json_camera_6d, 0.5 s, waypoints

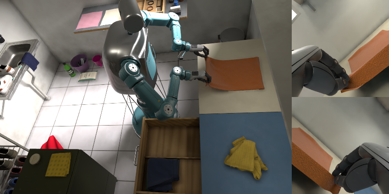R 398 -105 1472, 68 46 58, 73 -32 -60, 0, tips 12 46 122, 22 54 125, 4 56 125. L 420 -289 1595, 68 46 57, -73 32 60, 0, tips 15 -44 123, 22 -50 124, 4 -55 125. Base. Camera 2121, -24 -56 -79
{"right": {"position": [0.398, -0.105, 1.472], "rotation": [0.091, -0.830, 0.550, 0.730, -0.321, -0.604], "gripper": 0.000, "thumb": [0.012, 0.046, 0.122], "index": [0.022, 0.054, 0.125], "middle": [0.004, 0.056, 0.125]}, "left": {"position": [0.420, -0.289, 1.595], "rotation": [-0.097, 0.828, -0.552, -0.730, 0.318, 0.605], "gripper": 0.000, "thumb": [0.015, -0.044, 0.123], "index": [0.022, -0.050, 0.124], "middle": [0.004, -0.055, 0.125]}, "base": [0.000, 0.000, 0.000]}

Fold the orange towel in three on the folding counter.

{"right": {"position": [0.366, -0.087, 1.506], "rotation": [0.092, -0.828, 0.554, 0.801, -0.269, -0.535], "gripper": 0.000, "thumb": [0.018, 0.070, 0.109], "index": [0.020, 0.035, 0.116], "middle": [0.005, 0.046, 0.120]}, "left": {"position": [0.388, -0.271, 1.630], "rotation": [-0.098, 0.829, -0.551, -0.805, 0.260, 0.534], "gripper": 0.000, "thumb": [0.019, -0.070, 0.109], "index": [0.019, -0.034, 0.115], "middle": [0.005, -0.045, 0.120]}, "base": [0.000, 0.000, 0.000]}
